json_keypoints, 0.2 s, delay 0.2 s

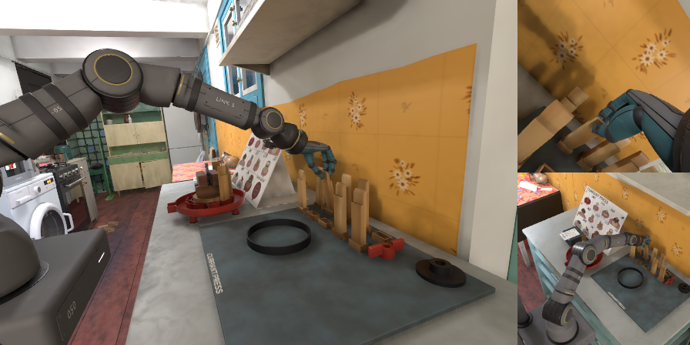R 721 137 128, 31 0 -95, 95 0 31, 2, tips 13 31 104, 17 45 105, 4 46 105. Base. Camera 356 -433 282, 29 93 -20, 95 -31 -8
{"arm": {"points": [683.3, 136.6, 241.6, 710.1, 136.9, 124.1, 731.3, 136.9, 131.0], "thumb": [12.8, 30.9, 103.9], "index": [17.2, 45.4, 105.2], "middle": [4.4, 46.2, 104.5]}, "base": [0.0, 0.0, 0.000]}

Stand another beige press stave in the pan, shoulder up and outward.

{"arm": {"points": [660.0, 135.9, 263.3, 687.7, 136.1, 146.1, 706.7, 136.1, 152.3], "thumb": [16.6, 57.3, 91.0], "index": [16.3, 27.0, 96.2], "middle": [4.3, 38.2, 100.5]}, "base": [0.0, -0.1, 0.000]}
